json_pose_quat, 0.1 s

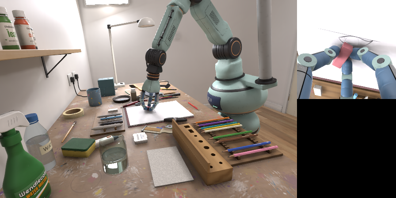R 467 121 32, 19 -10 -98, 33 94 -3, 15, tips 0 -20 150, 12 7 148, -10 7 148. Base. Camera 591 906 328, -15 -94 -30, -98 18 -7
{"arm": {"position": [0.467, 0.121, 0.032], "rotation": [0.102, 0.167, 0.980, -0.035], "gripper": 0.015, "thumb": [0.000, -0.020, 0.150], "index": [0.012, 0.007, 0.148], "middle": [-0.010, 0.007, 0.148]}, "base": [0.000, 0.000, 0.000]}

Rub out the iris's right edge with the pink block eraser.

{"arm": {"position": [0.461, 0.122, 0.032], "rotation": [0.104, 0.167, 0.980, -0.035], "gripper": 0.000, "thumb": [0.000, -0.005, 0.144], "index": [0.005, -0.004, 0.143], "middle": [-0.004, -0.004, 0.142]}}
